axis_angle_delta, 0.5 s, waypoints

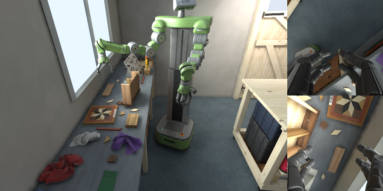R 544 -539 1137, -1 1 -100, 66 -75 -1, 102, tips 18 -59 147, 18 58 147, -18 59 147, -18 -59 147. L 679 219 1066, -1 0 -100, 90 -43 -1, 18, tips 19 17 146, 18 -18 147, -18 -17 146, -18 17 146. Base. Camera 1678 421 1729, -76 -39 -51, -43 90 -5

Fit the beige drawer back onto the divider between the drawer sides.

right position: 0.0 0.0 -4.6; rotation: -0.40 -0.85 -0.34 0.1; gripper: 10.3; thumb: 0.0 -0.1 0.0; index: 0.0 0.0 0.0; middle: 0.0 0.0 0.0
left position: 0.0 0.1 -4.5; rotation: -0.10 -0.99 -0.10 0.1; gripper: 1.8; thumb: 0.0 0.0 -0.1; index: 0.0 -0.1 -0.1; middle: 0.0 0.0 0.0; ring: 0.0 0.0 -0.1
base: 0.0 0.0 0.1
